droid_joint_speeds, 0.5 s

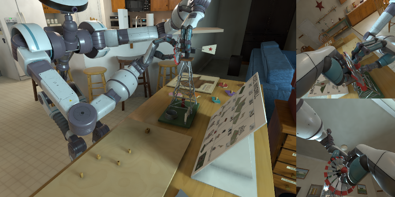R joints 90 5 -80 114 -65 -87 89, 659 247 329, 97 22 0, 6 -26 97, 40, tips 22 27 154, 34 88 155, 10 87 155. L joints 126 58 -69 93 119 -82 -38, 723 261 339, 2 -6 -100, -21 98 -6, 21, tips 21 -36 153, 30 -77 154, 6 -78 154. Torso joints 343. Camera 1108 -537 491, -56 71 -44, 79 61 -2

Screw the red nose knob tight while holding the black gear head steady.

[-0.07, 0.08, -0.08, 0.31, -0.08, -0.13, -0.19, 0.68, 0.000, 0.000, 0.000, 0.000, 0.000, 0.000, 0.000, 0.000, 0.000, 0.00, 0.00, 0.00, 0.00, 0.00, 0.00, 0.00, 0.95, 0.000, 0.000, 0.000, 0.000, 0.000, 0.000, 0.000, 0.000, 0.000, 0.000]
